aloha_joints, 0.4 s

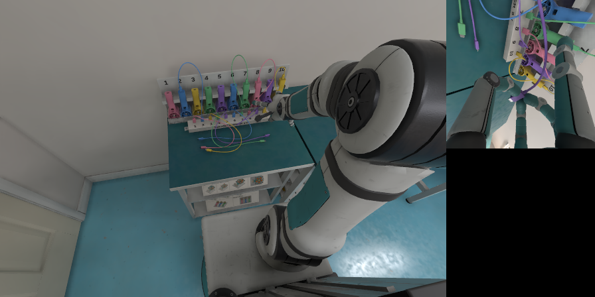R joints 18 1 138 -9 -6 33, 562 -158 193, 71 -21 -68, 47 -58 67, 11, tips 0 -13 132, 95 -31 143, 8 11 132, -7 12 132, -100 -32 140. Torso joints 622. Base. Head -10 56. Camera 11 174 756, 55 -10 -83, -17 -99 0
[0.314, 0.016, 2.405, -0.156, -0.110, 0.577, 0.07, 0.000, -0.013, 0.132, 0.095, -0.031, 0.143, 0.008, 0.011, 0.132, -0.007, 0.012, 0.132, -0.100, -0.032, 0.140, 0.622, 0.000, 0.000, 0.000, -0.172, 0.973]

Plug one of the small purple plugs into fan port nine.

[0.371, 0.148, 2.377, -0.255, -0.480, 0.976, 0.00, 0.000, -0.002, 0.124, 0.099, -0.033, 0.140, 0.003, 0.001, 0.124, -0.004, 0.001, 0.125, -0.100, -0.032, 0.140, 0.622, 0.000, 0.000, 0.000, -0.172, 0.973]
